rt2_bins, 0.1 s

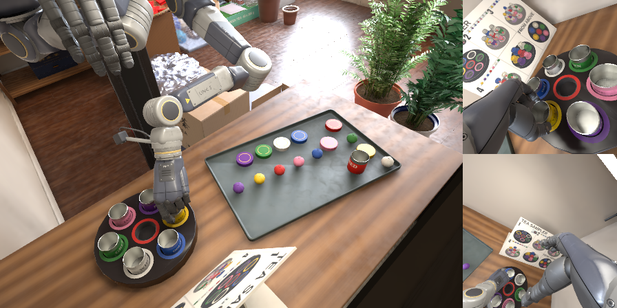R 532 -70 469, 0 0 -100, 100 0 0, 96, tips 15 -12 123, 21 106 124, 4 106 125, -13 107 122, -28 104 102. L 530 -82 58, 3 -2 -100, -90 44 -3, 25, tips 15 -19 124, 14 -73 125, 7 -45 62, -10 -43 56, -22 -42 51. Base. Camera 934 -98 624, -62 29 -73, 49 87 -8

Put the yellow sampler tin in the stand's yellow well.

0 128 128 128 128 128 128 0 128 128 128 128 128 128 128 128 128 128 128 128 128 128 128 128 128 129 128 128 128 194 128 137 130 127 120 130 128 128 128 128 128 128 128 128 128 128 128 128
